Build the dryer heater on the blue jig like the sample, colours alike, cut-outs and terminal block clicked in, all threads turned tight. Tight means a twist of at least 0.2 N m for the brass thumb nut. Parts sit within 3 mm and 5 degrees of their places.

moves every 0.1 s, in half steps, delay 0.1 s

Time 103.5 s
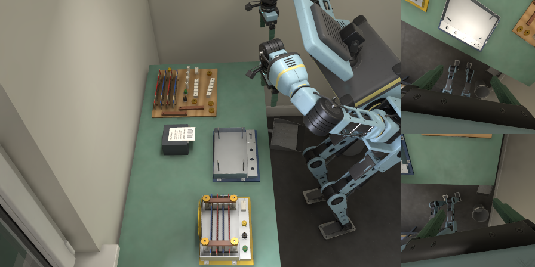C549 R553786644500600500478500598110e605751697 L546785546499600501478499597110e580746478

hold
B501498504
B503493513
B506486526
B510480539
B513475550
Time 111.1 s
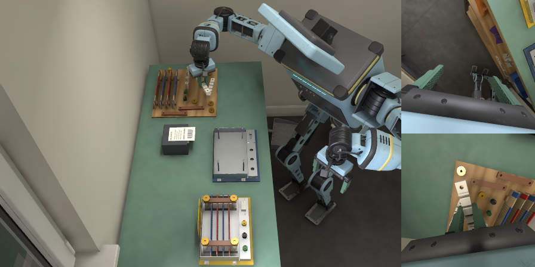C549 R479832611499600501409499458019e504794682 L592812461499600500435500576110e666774451

R533486436502460500500e460534434
R533486436500462500500e464516433
R533488436500462500500e466506432
R533486436500462498500e469496434 L500500500
R533486436500462498500e471490435
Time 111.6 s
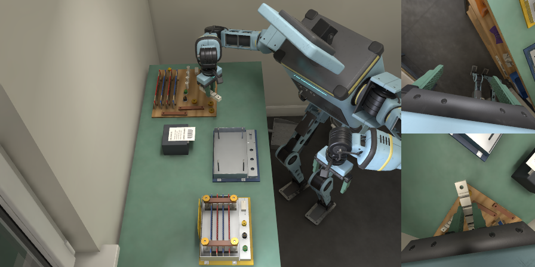C549 R488829594499600501430500428019e493803664 L591812461499600500435500576110e666774451

R533486436500462500500e473484435
R533486436500460500500e475476436
R533486436500460500500e479470435
R531488436500462500500e483468434
R533490436500462500500e486466437
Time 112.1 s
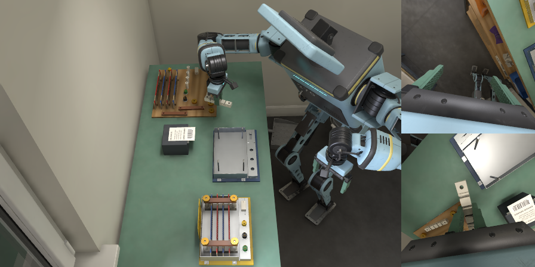C549 R496825576499600501461501408019e486798646 L592812461499600500435500576110e666774451

R533492436500462498500e490464437
R536496431500464498500e493464432
R536506431500470500500e497466431
R527524446500480500500e500476451
R517538463e501494471
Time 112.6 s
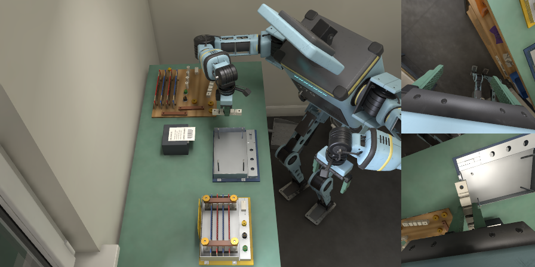C549 R505824558500600501493501400019e483789628 L592812461499600500435500576110e666774451

R508536483498498500500
R503526495
R500514500
hold
R500502500
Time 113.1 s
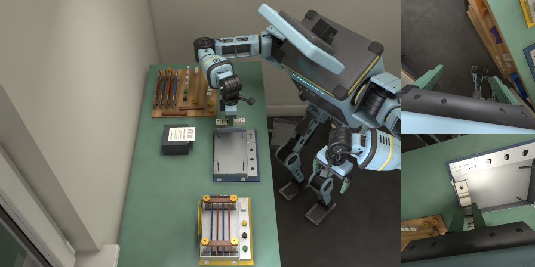C549 R508832553499600501497501400019e483789624 L591812461499600500435500576110e666774451

hold
hold
hold
R498516499500502498500
R497530497
R499534496500502498500
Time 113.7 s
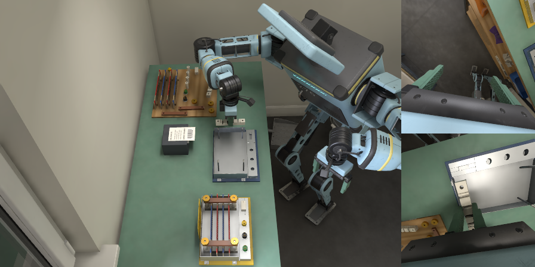C549 R508834552500600500497500400019e483790624 L592812461499600500435500576110e666774451

R500526498
R500514500
hold
hold
hold
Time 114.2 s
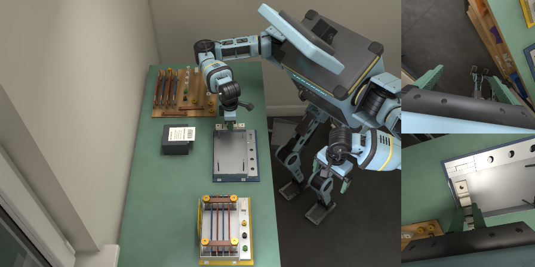C549 R507839552501600500496500400019e483793624 L592812461499600500435500576110e666774451

R500512500
R500528500
R500546500
R500554500
R500556500
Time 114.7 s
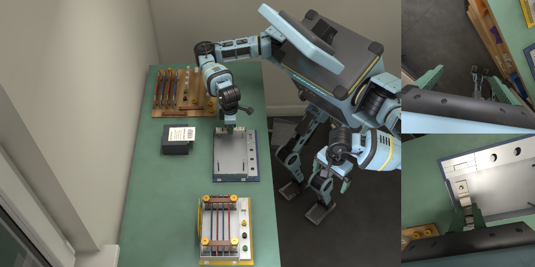C549 R507847552501600500496500400019e484796625 L592812461499600500435500576110e666774451

R500548500
R500538500
R500526500
R500512498
hold
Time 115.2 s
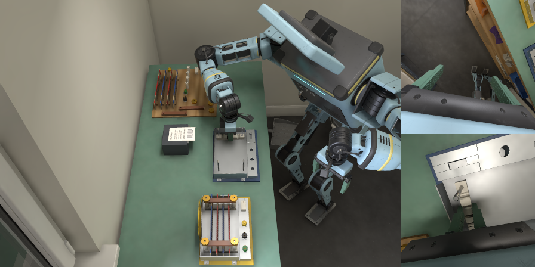C549 R507857552500600500496500400019e484802625 L592812461499600500435500576110e666774451

hold
R500502500500500500512
hold
hold
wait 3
R500482500
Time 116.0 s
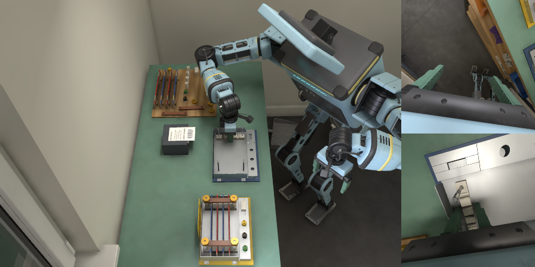C549 R507857552500600500496500400031e484802625 L592812461499600500435500576110e666774451

R500462500e496478501
R500436500e494464501
R499420504500502500500e496458499
R493424514500506500500
R486438526500512500504
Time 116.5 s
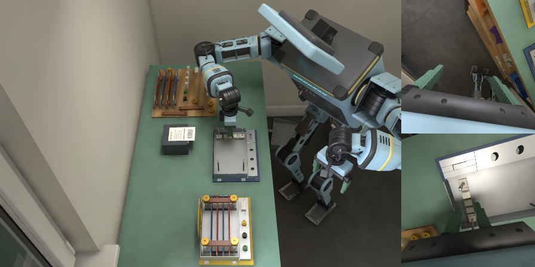C549 R507845552500600500495500400031e484796625 L592812461499600500435500576110e666774451

R479458540500522500500
R476476550500532500500
R473490554500536500500
R473496556500538500500
R475500556502538500500
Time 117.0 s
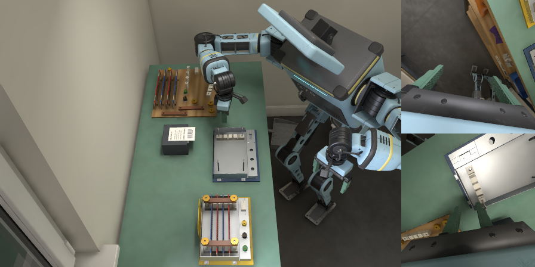C549 R502835563500600499473499404035e484791637 L592812461499600500435499576110e666774451

R476500553502538500500
R478502553500538500500
R479504555500538500500
R479504557500536500500e520492563
R481504556500536500500e524488560
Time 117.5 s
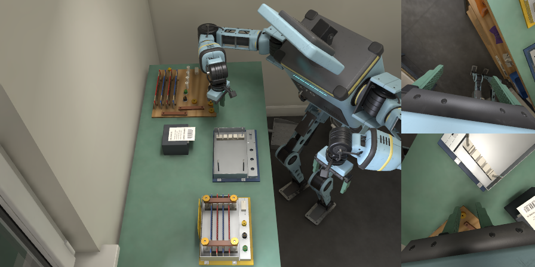C549 R496835578500600500441500420035e488791654 L592812461499600500435499576110e666774451

R481504556500538500500e526494560
R481504556500538500500
R484504558500538500500
R486502557500538500500
R486504559502536500500
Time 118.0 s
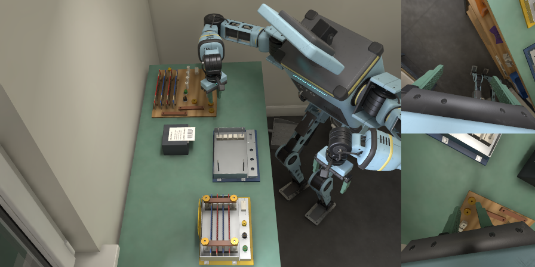C549 R491836594500600500416500445035e495790670 L591812461499600500435500576110e666774451

R488504559500536500500
R488504557500538500500
R490504558500538500500
R490504558502538500500
R490506558502536500500
